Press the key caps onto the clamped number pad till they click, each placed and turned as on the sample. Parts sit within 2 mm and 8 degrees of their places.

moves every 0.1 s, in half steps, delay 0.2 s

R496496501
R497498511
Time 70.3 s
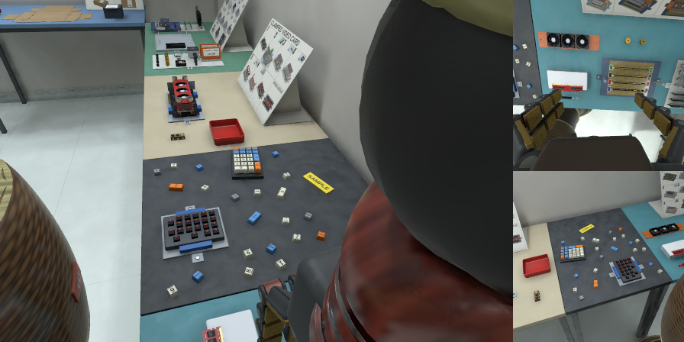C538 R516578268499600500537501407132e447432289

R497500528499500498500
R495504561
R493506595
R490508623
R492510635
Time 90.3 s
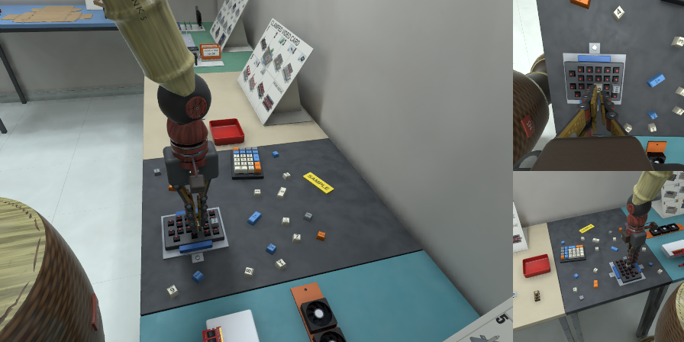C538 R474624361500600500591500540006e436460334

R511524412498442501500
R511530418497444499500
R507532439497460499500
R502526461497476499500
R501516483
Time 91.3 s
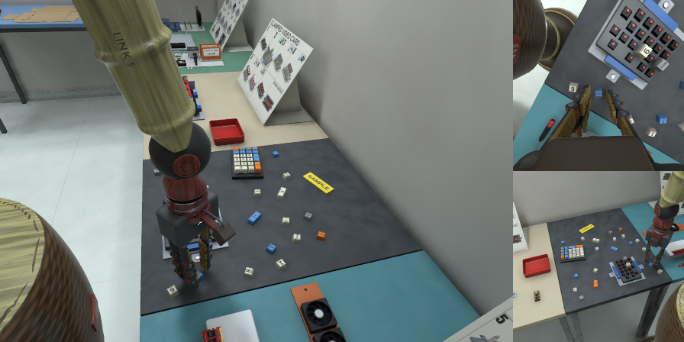C538 R476632339500600500561500579031e444464325

R499506498500500500479
R501512497
R499510498
hold
hold
hold
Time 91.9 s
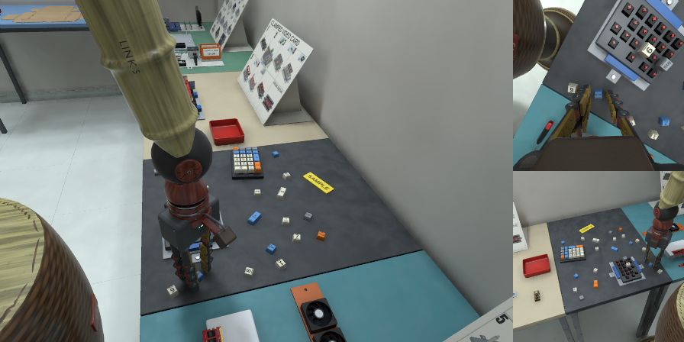C538 R477634339500600500561500579031e446466326

R499498496
hold
R500492500500502500500
R499484504500510500495
R498474520500536500500
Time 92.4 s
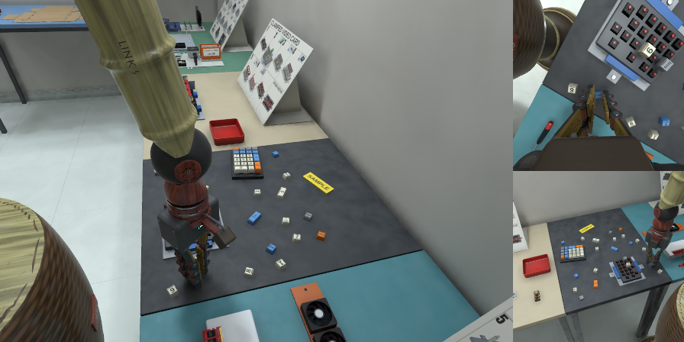C538 R476634339500600500561500579014e446465326

R497466537502564499500
R496462552502588499500
R494464559500598500500
R495466561501604502500
R497470562503606501500
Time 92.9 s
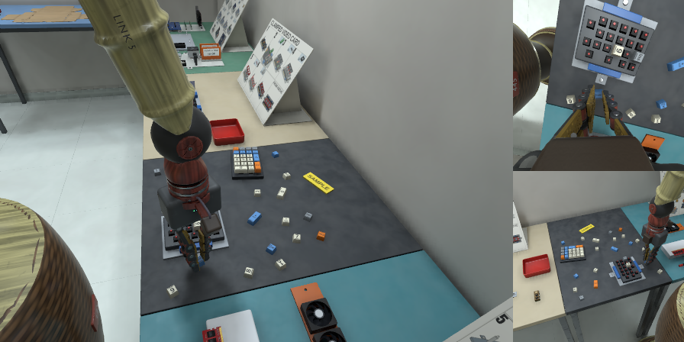C538 R476627347501600500591500541014e439461329

R497474560503606501500
R495480561503604501500
R495488561502604499500
R495496561502604499500
R496508558503602501500
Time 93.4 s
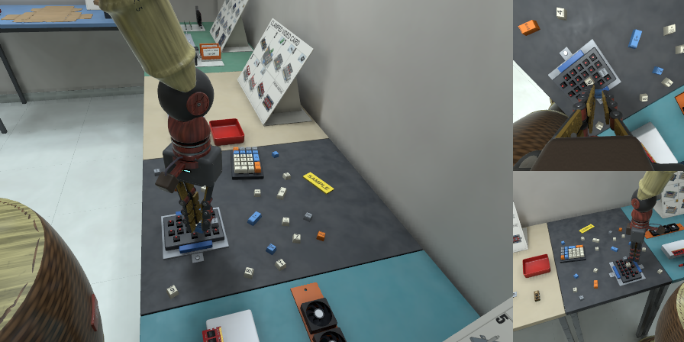C538 R475621364500600499588500453014e435460336

R497520554504596501500
R497524537503570501500
R498522520502540499500
R498512507502518499500
hold
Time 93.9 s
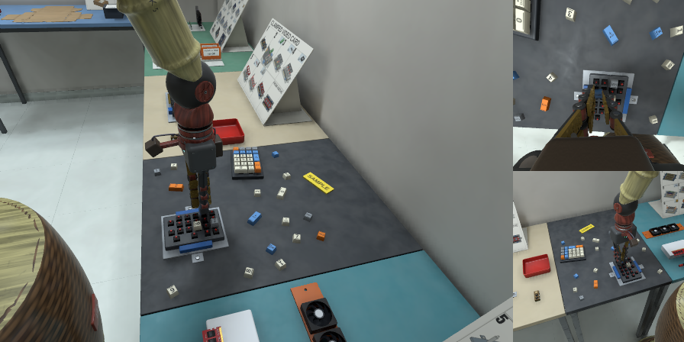C538 R474625377500600499532499405014e437464344

hold
hold
hold
R499498496500500500510
R498496494500500500509
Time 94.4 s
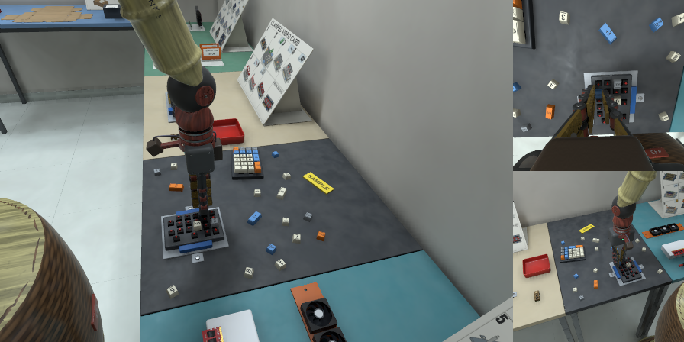C538 R474627377500600500527500404014e438465344

R498496494
hold
hold
hold
hold
hold
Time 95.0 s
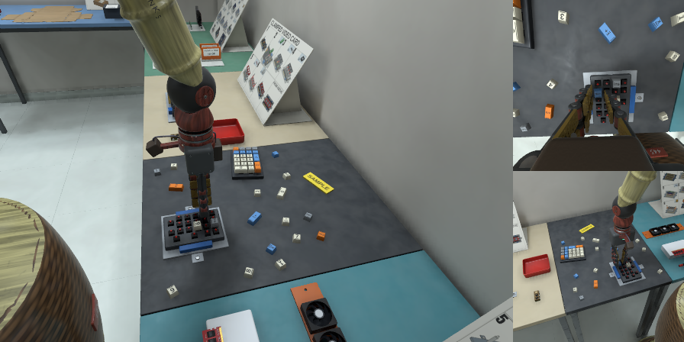C538 R474627377500600500527500404023e438465344

hold
R499492498500500500484
R499488498
R499488498
R499494498
R499500498
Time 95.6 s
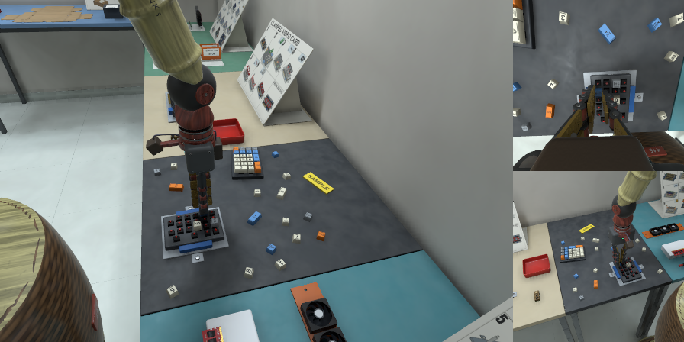C538 R474625377500600500527500404005e437464343

R499506498
R499516498
R499522498
R499518496
R499518496
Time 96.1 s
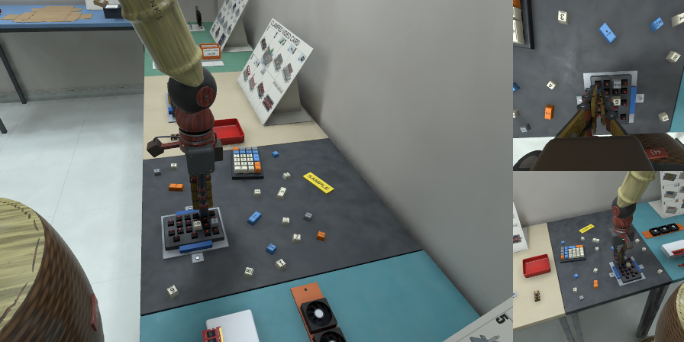C538 R474627377500600500527500404002e438465345

hold
hold
R501500497500498500525
R508484497500492500500
R534474499501476497500
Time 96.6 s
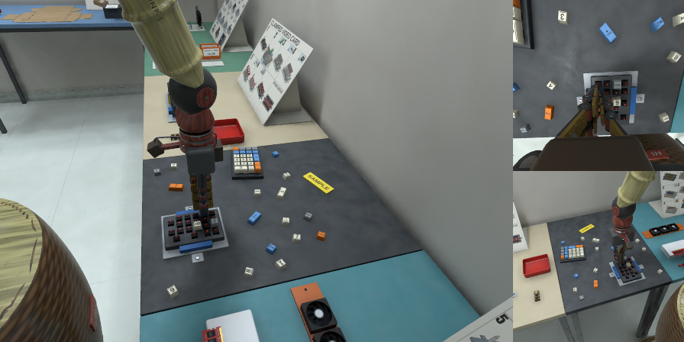C538 R475627377500600500528500404002e439465345

R559472500501460497500
R580486501500446500500
R592504505498438501500
R595524507500436500500
R586534505499440498500
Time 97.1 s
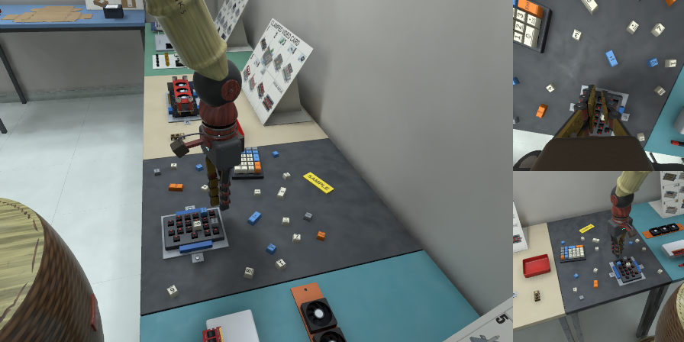C538 R490624378499600500560500420019e445467344

R561534501499458498500
R534526499501476497500
R512512498501490497500
R501502497
hold
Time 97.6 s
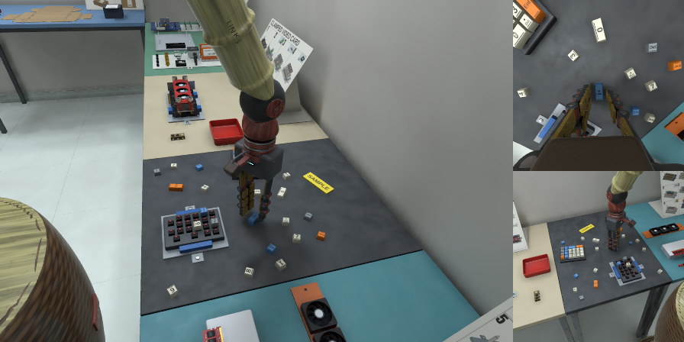C538 R504632379499600500583501444031e455476346

hold
hold
R499506498500500500479
R500512500
R497510499
hold
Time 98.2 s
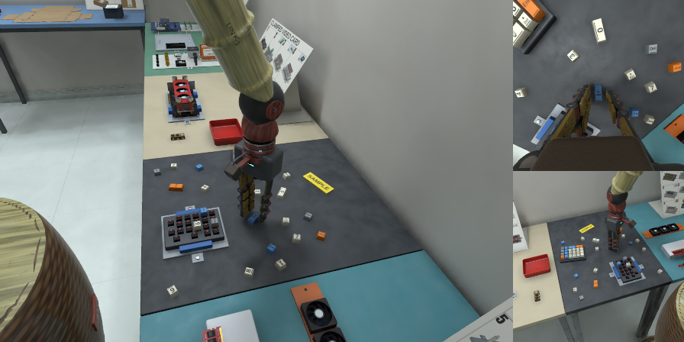C538 R504633379500600500583500444031e456477347

hold
R499496498
hold
R499496498
R497492497
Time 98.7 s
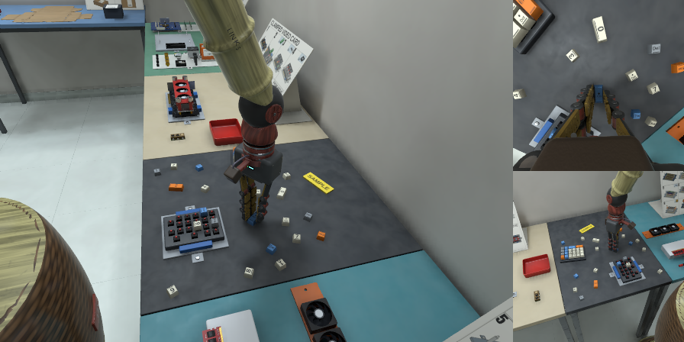C538 R504634380500600500583500444015e456477347

R491484492502504499495
R471466482502518499500
R448450469500532500500
R428444461500542500500
R420452455498546501500
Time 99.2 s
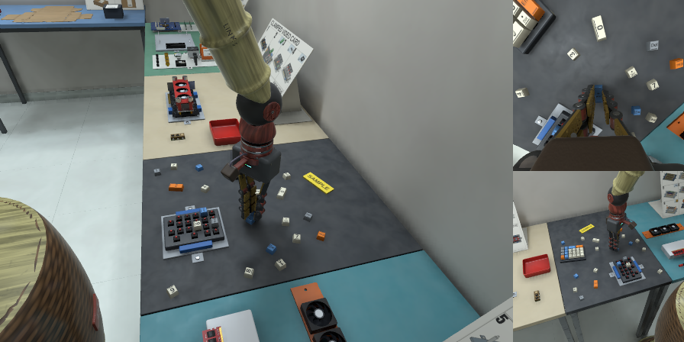C538 R501630378500600500578500437014e451471344

R419470453499548503500
R420484455499548503500
R422498454501548502500
R427504459501544502500
R446508469501532502500
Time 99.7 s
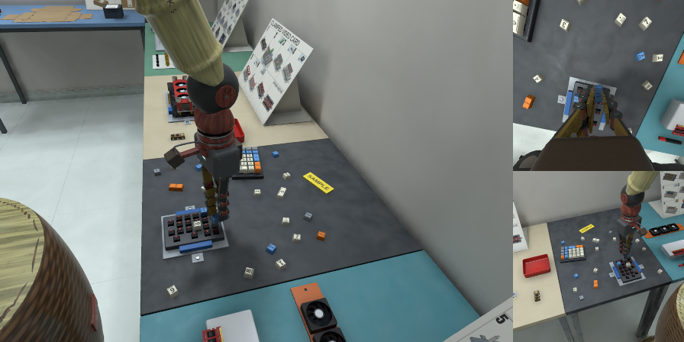C538 R481622367501600500547500412014e437461336

R468508481501520502500
R487504492
hold
hold
R499496498
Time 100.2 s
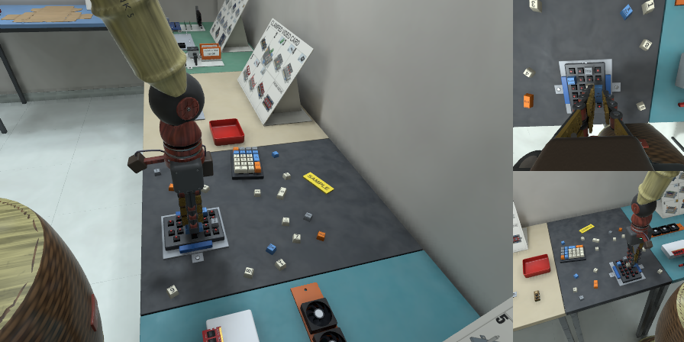C538 R471624361500600500527500404014e435460335

hold
R499502498
R499510496
R499514496
R499506498499500498500
hold
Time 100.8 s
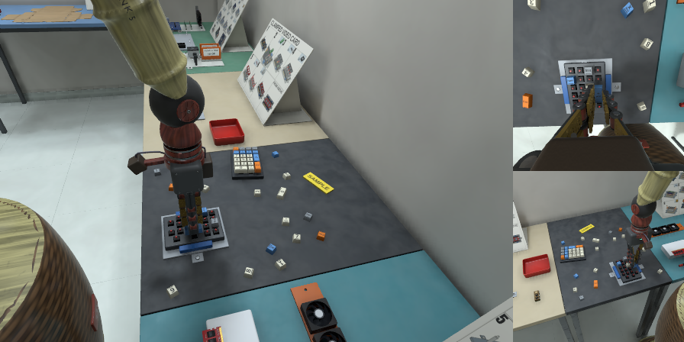C538 R471626361500600500527500404014e436462336

hold
hold
R499498498500500500510
R499498498500500500509
hold
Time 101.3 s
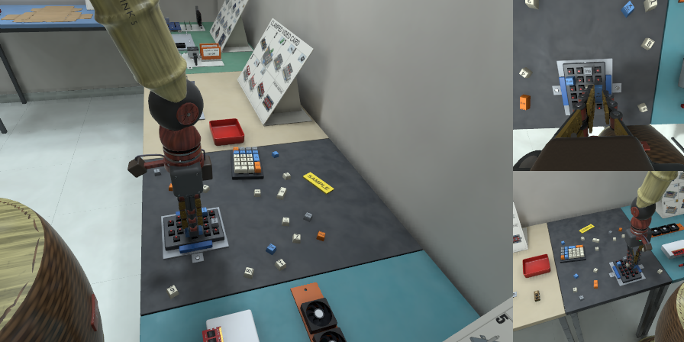C538 R471626361500600500527500404014e436462336

hold
hold
hold
hold
hold
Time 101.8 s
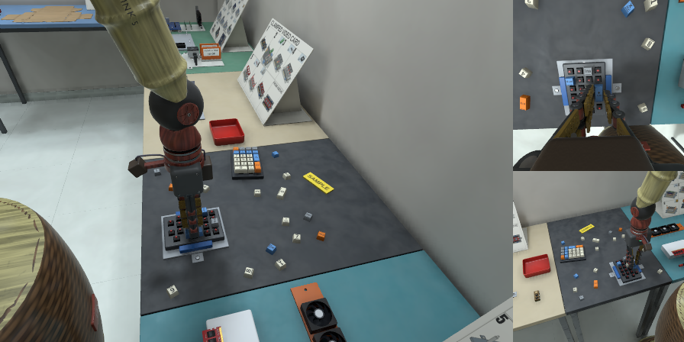C538 R471627362500600500527500404023e436462336

R501492496500500500484
R501488496
hold
hold
R499500498
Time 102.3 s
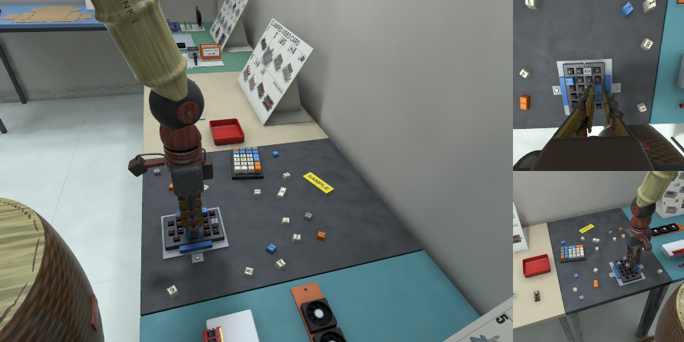C538 R472625361500600500527499404009e436461335

R499506498
R499516498
R499524498
R499518498
R499518496
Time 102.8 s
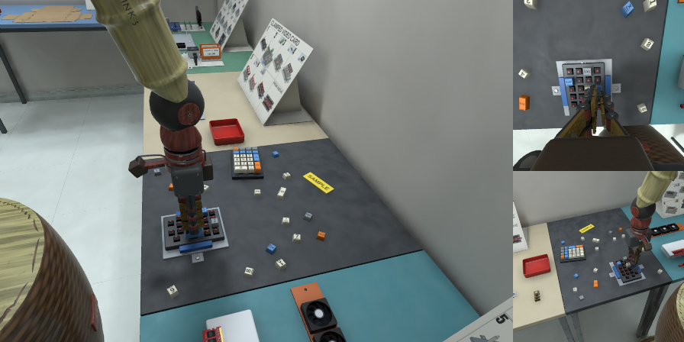C538 R472627361500600500527499404003e437462336

hold
hold
R498500494500500500525
R496484487500496500500
R491474461500486500500
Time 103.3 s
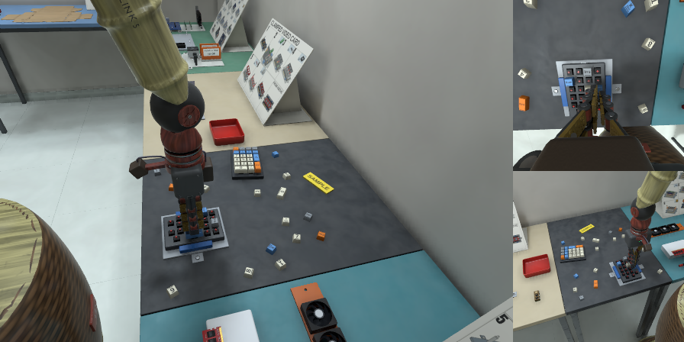C538 R472627361500600500527500404002e437462336

R484474434502476499500
R479490410500468500500
R480510401499464498500
R483524403497462499500
R483530409498466501500
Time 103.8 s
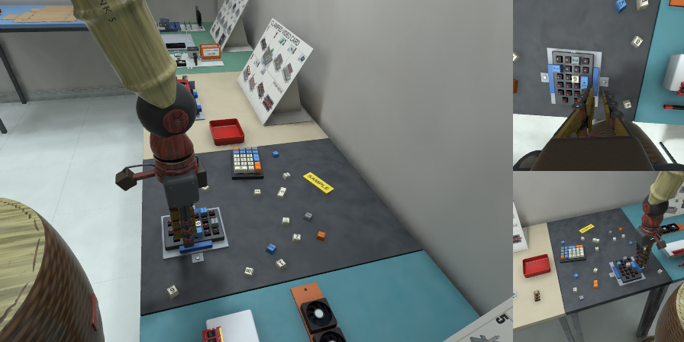C538 R469624348500600500544500410024e434458326

R486530433498476501500
R491526459497486499500
R496516482497492499500
hold
hold
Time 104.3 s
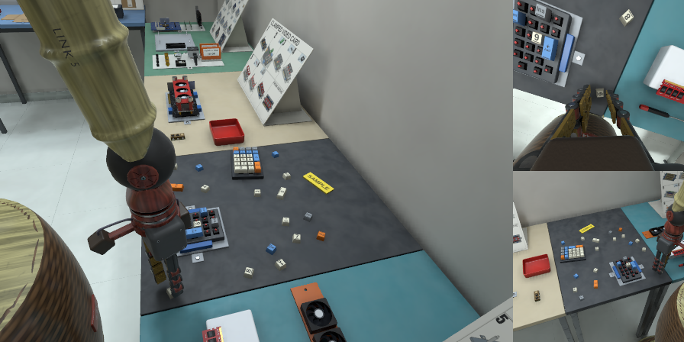C538 R466632331500600500563500422031e440462321

hold
R499504498500502500479
R499512498
R499512498
hold
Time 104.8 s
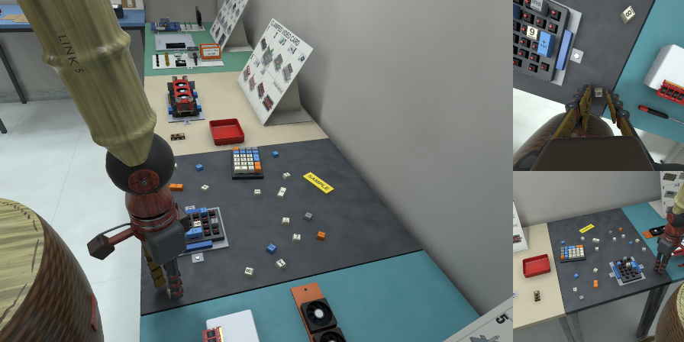C538 R466633331500600500563500422031e441463322

hold
hold
hold
R499496498
R499492498500498500495
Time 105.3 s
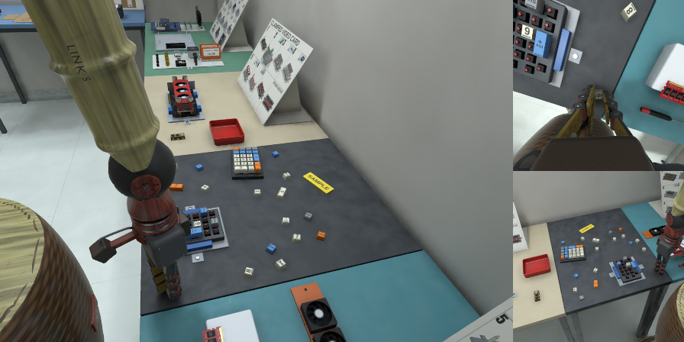C538 R466634331500600500563500422014e441464322

R499484503500494500500
R499472521500478500500
R502464544500458500500
R505460568500436500500
R504462581501420502500
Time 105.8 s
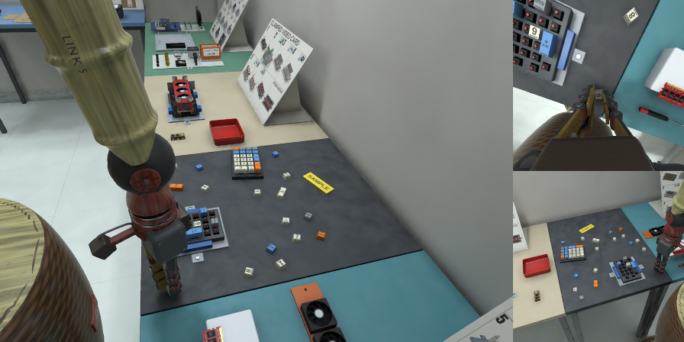C538 R466631334500600499570499429014e437460323

R504466587503414501500
R504472587503414501500
R505484585503414501500
R505494578503420501500
R502504556503442501500
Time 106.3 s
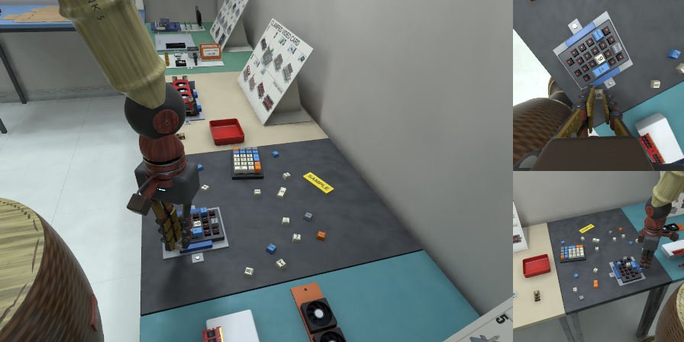C538 R467623355501600499600499491014e432458332

R501508534502468499500
R499508511502486499500
hold
hold
hold
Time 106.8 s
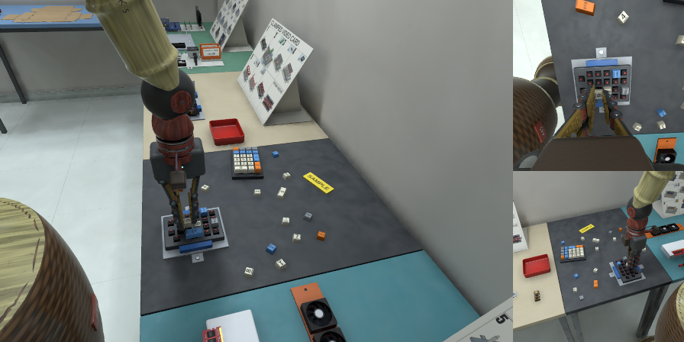C538 R468624365500600500596500527014e433460337

hold
R499506498
R499514498
R499512498
hold
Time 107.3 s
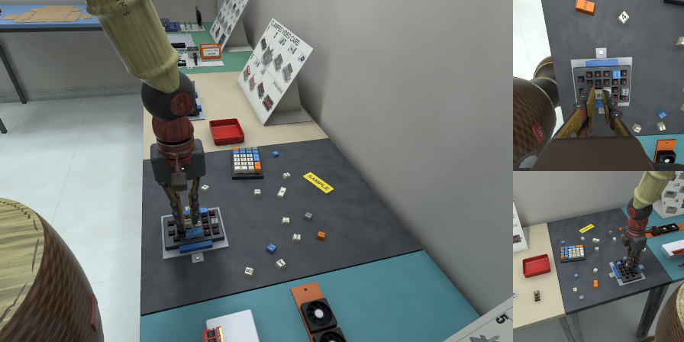C538 R468626365500600500596500527014e434461338

hold
hold
hold
R499498498500500500510
R499498496500500500509
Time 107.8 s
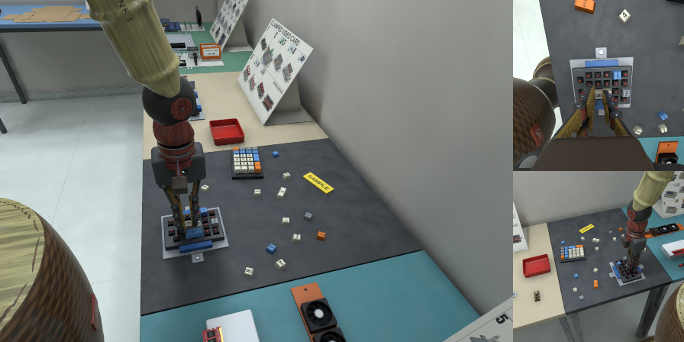C538 R468627365500600500596500527014e435461338

hold
hold
hold
hold
hold
hold
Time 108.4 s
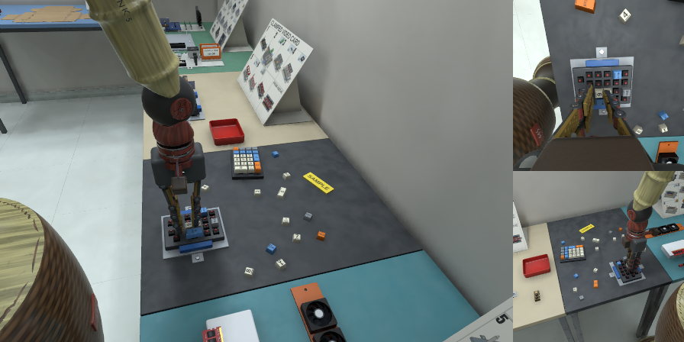C538 R468627365500600500596500527023e435461338

R499492498500500500484
R499488498
hold
R499494498
R501500497
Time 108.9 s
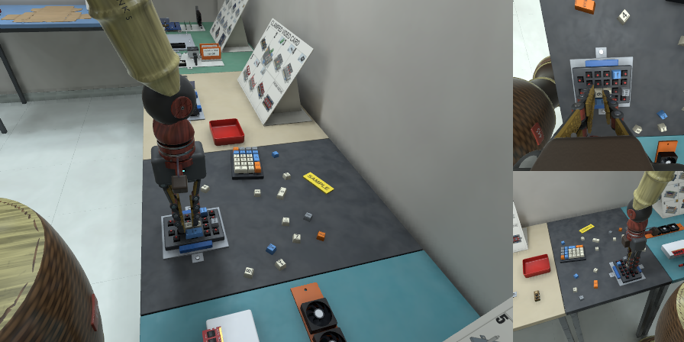C538 R468626365500600500596500527009e434461338

R502506499
R499516498
R497524499
R497520497
hold
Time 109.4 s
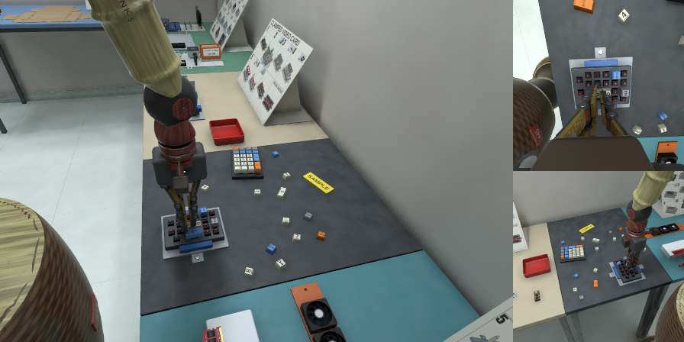C538 R468627365500600500596500527004e435462339

hold
R501500496501498502525
R508484491500492500500
R528474476502474499500
R549472458502454499500
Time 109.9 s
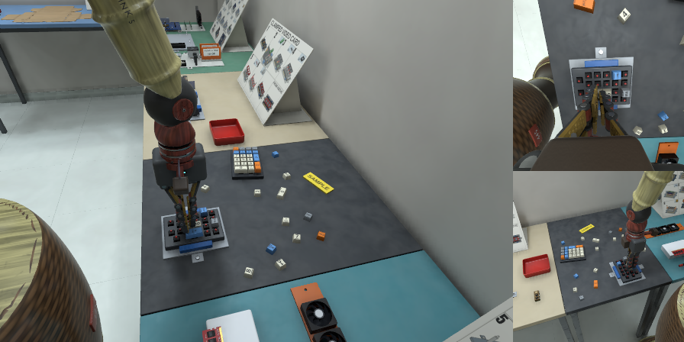C538 R468627365499600499596501528002e435462338

R567482446500438500500
R578496443499430498500
R582510443499426498500
R582518441497426499500
R580524442497428499500
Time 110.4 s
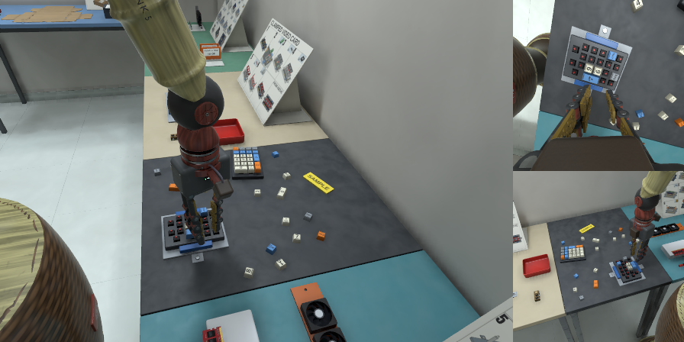C538 R483624355500600501573500568031e443462330

R573528446499432498500
R552526460499450498500
R530522475499470496500
R511512490
hold
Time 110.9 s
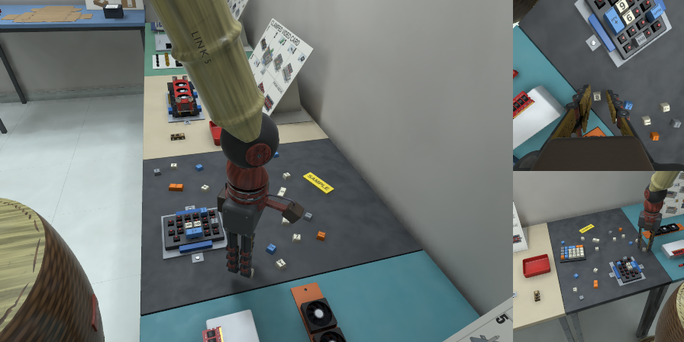C538 R501631343499600500527500596031e455469326

hold
R500496500500500500500
hold
R499498498
hold
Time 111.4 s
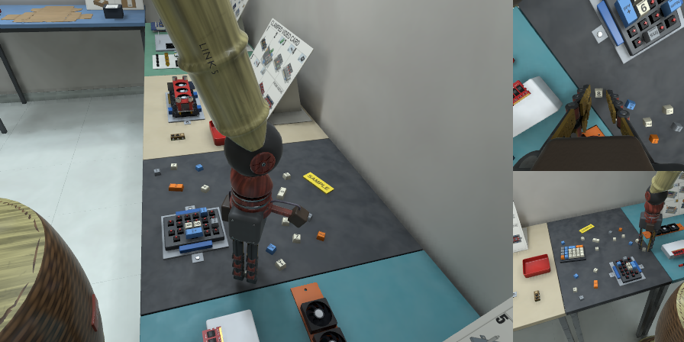C538 R502632342500600500524500597031e456470326

hold
R499504498500500500479
R499512498
R499512498
hold
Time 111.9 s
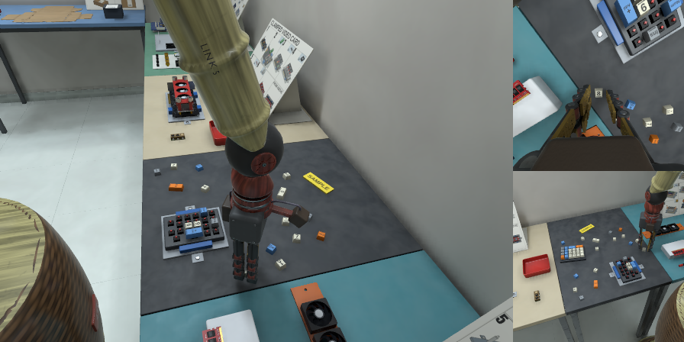C538 R502633342500600500524500597031e457471327

hold
hold
hold
R499496498
R497492499500504500495
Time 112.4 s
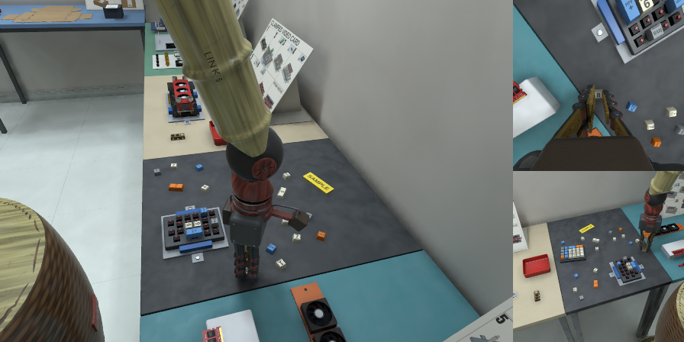C538 R502634342500600500524500597014e457471327

R494484502500510500500
R484474514500536500500
R472466524500566500500
R463466533500588500500
R458470537502600499500
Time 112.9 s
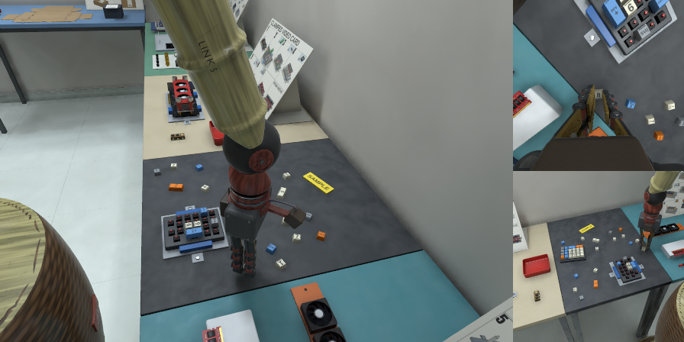C538 R499630345500600500547500588014e453468328

R456476540502606499500
R456478540503606501500
R456482540503606501500
R458484539503606501500
R456486538503608501500
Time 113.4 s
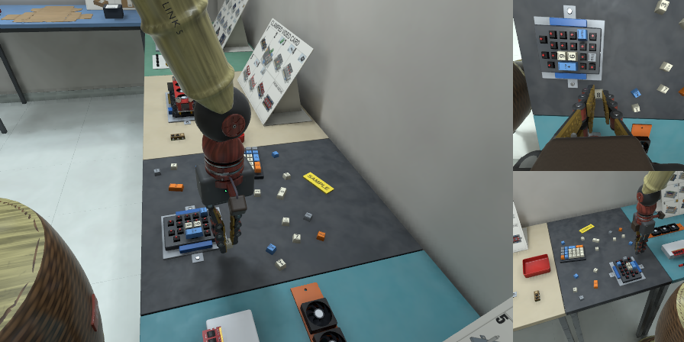C538 R488624355501600500598499518014e444463332

R456488538503608501500
R456492538503606501500
R456496538503606501500
R458500537503604501500
R461502536503596501500
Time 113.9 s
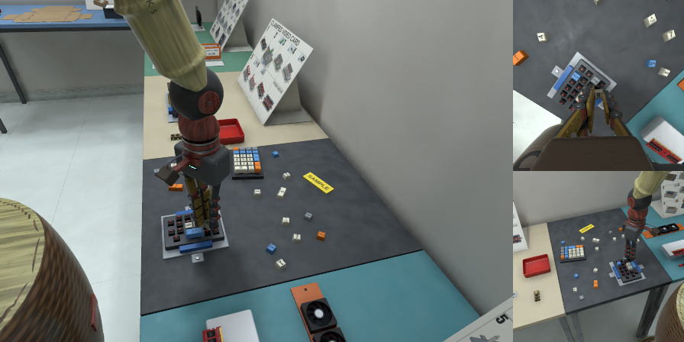C538 R477623365501600499573499431014e437461336

R472504524503570501500
R484504514503542501500
R492502503503518501500
hold
hold
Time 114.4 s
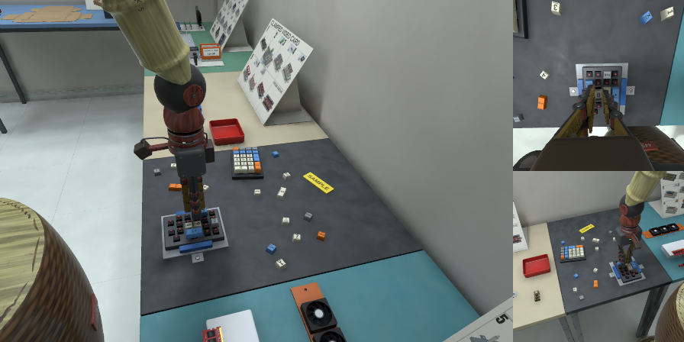C538 R471624371500600500528500404014e435461340

R499498498500500500500
hold
hold
R499506498
R499514498
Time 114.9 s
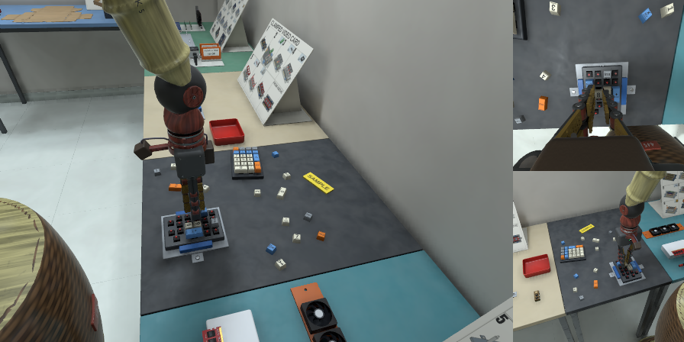C538 R471624371500600500527500404014e435462340

R499512496
hold
hold
hold
hold
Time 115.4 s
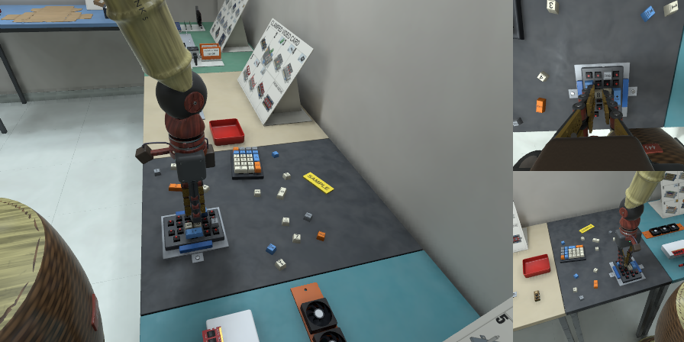C538 R471627371500600500527500404014e436463341

R499498498500500500510
R499498498500500500509
hold
hold
hold
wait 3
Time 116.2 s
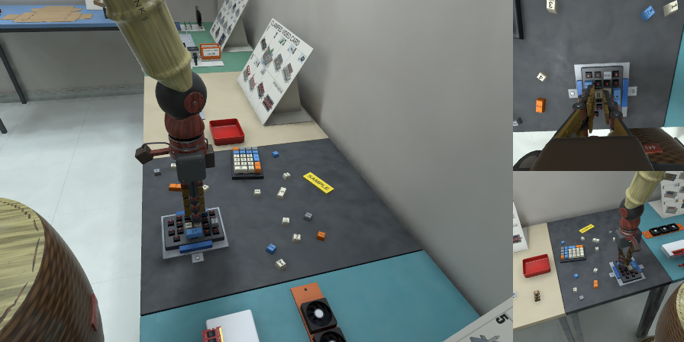C538 R471627371500600500527500404017e436463341

R499498496
hold
hold
R499492496500500500484
R499488498
hold
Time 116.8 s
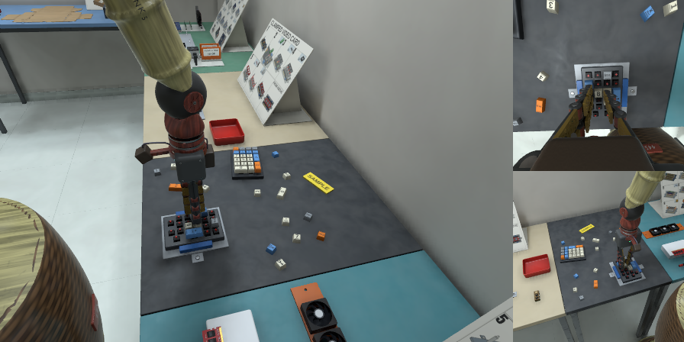C538 R471626371500600500527500404023e436463341

R499496498
R499502498
R499506498
R499514498
R499522498
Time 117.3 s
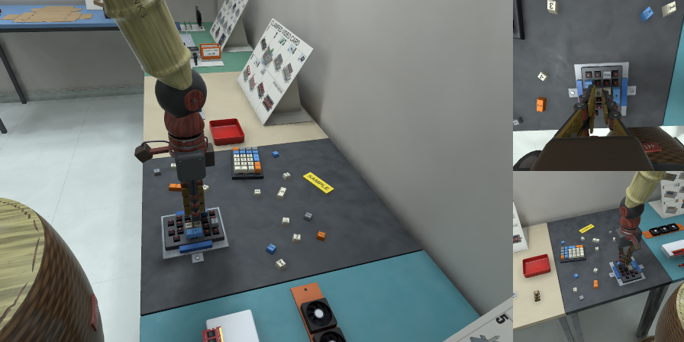C538 R471626371500600500527500404005e436463341

R499520496
hold
hold
R497500499500502500525
R493484504
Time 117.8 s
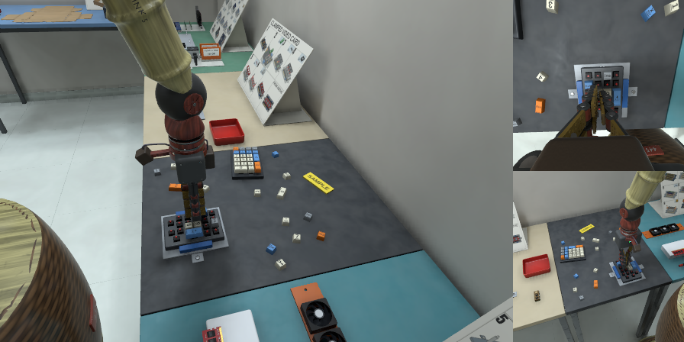C538 R471627371500600500527500404004e437464342

R482476527500506500500
R466474549500512500500
R457486567500516500500
R453500574500518500500
R452514579502520499500
